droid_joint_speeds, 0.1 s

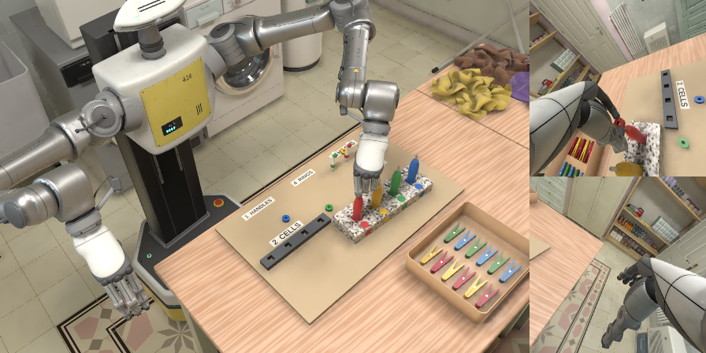R joints 47 96 -19 101 -95 81 -148, 553 -454 249, 0 0 -100, 98 -17 0, 104, tips 9 -10 133, 25 112 135, 7 113 135, -11 113 131. L joints 100 61 -89 99 111 -42 -6, 700 118 163, 3 -4 -100, -50 87 -5, 8, tips 17 -32 122, 18 -65 124, 7 -48 72, -11 -44 65. Torso joints 620. Base. Camera 1128 -572 1076, -51 45 -73, 70 71 -6

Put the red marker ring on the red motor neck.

[0.00, 0.00, 0.00, 0.00, 0.00, 0.00, 0.00, 0.00, 0.000, 0.000, 0.000, 0.000, 0.000, 0.000, 0.000, 0.000, 0.000, 0.000, 0.000, 0.000, -0.02, -0.02, 0.01, -0.03, 0.03, -0.03, -0.02, 1.00, 0.000, 0.000, 0.000, 0.000, 0.000, 0.000, 0.000, 0.000, 0.000, 0.000, 0.000, 0.000, 0.000, 0.000, 0.000, 0.00]
